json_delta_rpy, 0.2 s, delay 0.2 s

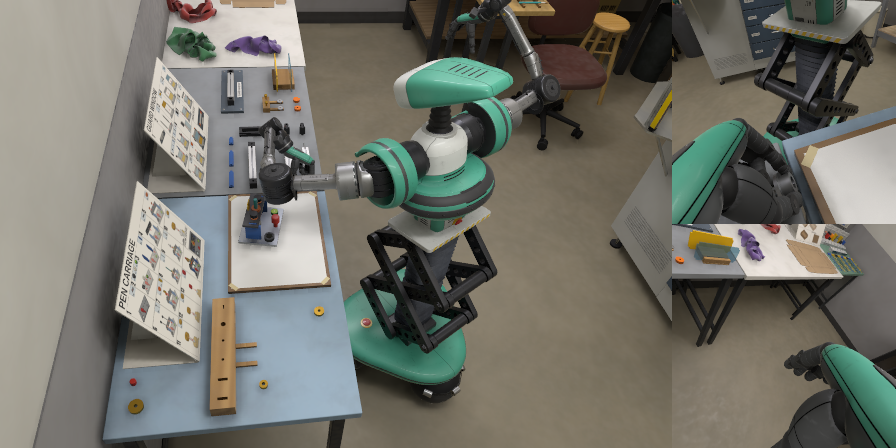R 404 -459 329, 0 1 -100, 100 0 0, 96, tips 15 -12 123, 21 106 124, 4 106 125, -13 107 122, -28 104 102. L 385 243 9, -43 25 -87, 50 87 0, 8, tips 15 -30 124, 16 -61 126, 6 -44 69, -10 -40 60, -21 -40 55. Base. Camera -709 1056 1286, 51 -45 -73, -61 -79 6

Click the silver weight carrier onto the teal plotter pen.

{"left": {"position": {"x": 0.1, "y": -0.1, "z": 7.1}, "grip": 0.00, "middle": {"middle_x": 0.1, "middle_y": 0.0, "middle_z": -1.3}}}
